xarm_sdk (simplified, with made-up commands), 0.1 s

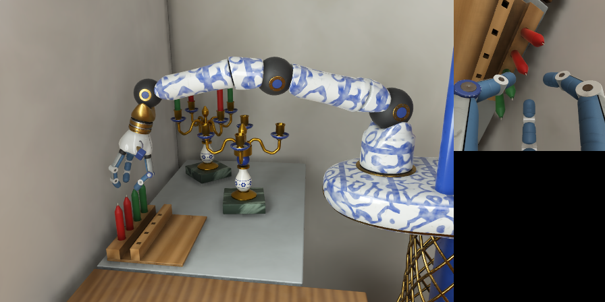R 753 203 977, 29 9 -95, 96 -1 29, 42, tips 0 -29 147, 25 15 146, -26 14 147. Base. Camera 258 1178 1395, 21 -93 -30, -98 -21 -3
arm.set_servo_cartesian([752.8, 202.9, 977.0, 162.9, -5.4, 91.1])
arm.set_gripper_position(251)
arm.move_thumb(0.0, -28.8, 146.5)
arm.move_index(24.8, 15.0, 146.4)
arm.move_middle(-25.5, 14.3, 146.9)
base.move(0.0, 0.0, 0.0)

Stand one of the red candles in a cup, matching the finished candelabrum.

arm.set_servo_cartesian([753.3, 204.0, 975.7, 162.8, -5.4, 91.2])
arm.set_gripper_position(231)
arm.move_thumb(0.0, -26.8, 146.5)
arm.move_index(22.8, 13.0, 146.3)
arm.move_middle(-22.5, 13.3, 146.9)
